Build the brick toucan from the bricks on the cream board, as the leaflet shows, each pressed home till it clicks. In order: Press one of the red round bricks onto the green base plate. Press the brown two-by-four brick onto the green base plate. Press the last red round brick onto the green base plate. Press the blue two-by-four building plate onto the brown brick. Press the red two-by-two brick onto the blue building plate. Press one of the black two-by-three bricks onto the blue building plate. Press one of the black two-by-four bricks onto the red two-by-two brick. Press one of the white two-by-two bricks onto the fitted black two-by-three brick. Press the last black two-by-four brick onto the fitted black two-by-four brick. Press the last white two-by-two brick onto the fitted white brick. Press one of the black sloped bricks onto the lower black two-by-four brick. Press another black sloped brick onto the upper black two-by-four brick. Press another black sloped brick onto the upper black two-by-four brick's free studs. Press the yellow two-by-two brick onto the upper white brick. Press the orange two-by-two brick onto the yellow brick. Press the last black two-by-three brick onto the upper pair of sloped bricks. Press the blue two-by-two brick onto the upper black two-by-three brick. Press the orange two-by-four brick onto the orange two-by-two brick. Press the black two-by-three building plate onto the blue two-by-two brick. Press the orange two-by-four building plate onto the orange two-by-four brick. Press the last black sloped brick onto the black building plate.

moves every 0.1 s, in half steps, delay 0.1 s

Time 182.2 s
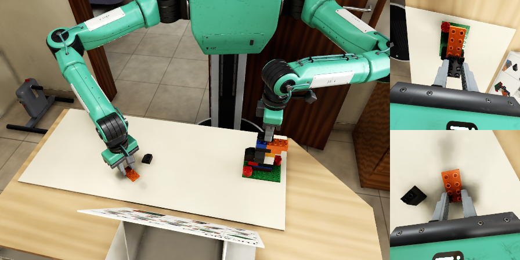C547 R430713403500600500431500427025e382632478 L549673403500600501480501402025e634631436

L501506502
L501500502
hold
hold
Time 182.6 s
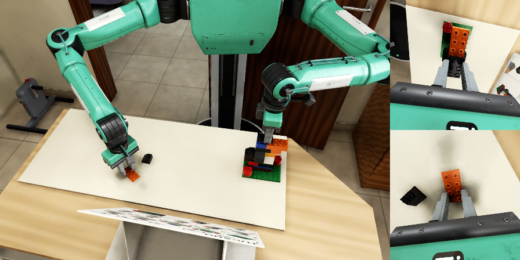C547 R430713403500600500431500427025e382632478 L549675403500600502480502402025e634632436

L503502501
L503506501
L502508503
L501506506
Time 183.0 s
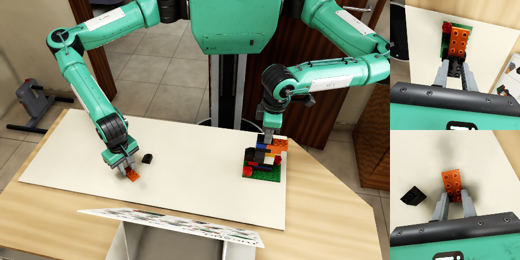C547 R430713402500600500431500427025e382632478 L549676403500600502480502402025e634633436

L502504503
L500504500
L501518502
L502532503
